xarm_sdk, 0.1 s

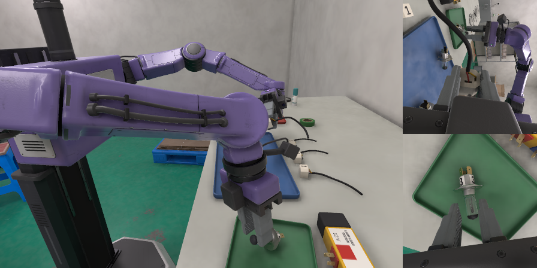R 580 -251 55, 15 -2 -99, 69 -72 12, 28. L 619 100 142, -11 -97 -22, -33 -17 93, 29. Camera 571 -573 382, -22 90 -38, 97 21 -7
right.set_servo_cartesian([579.6, -250.8, 55.5, 172.9, -5.4, 44.5])
right.set_gripper_position(255)
left.set_servo_cartesian([618.5, 100.1, 141.7, 103.2, -17.7, -10.3])
left.set_gripper_position(266)

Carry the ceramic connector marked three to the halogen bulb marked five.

right.set_servo_cartesian([567.8, -228.8, 75.2, 172.9, -8.0, 42.0])
left.set_servo_cartesian([618.4, 100.1, 141.9, 103.2, -17.7, -10.3])
left.set_gripper_position(12)
